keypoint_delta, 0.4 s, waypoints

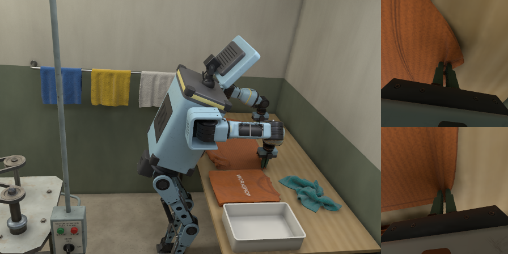R 570 1167 1762, -1 100 1, 99 0 17, 7. L 615 1167 2243, 1 100 0, 99 -1 15, 8. Base. Camera 1981, 5 47 88, 99 -11 0

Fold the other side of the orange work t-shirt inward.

R501503500495500498504500500 L500504501495500499505500500 B500500500
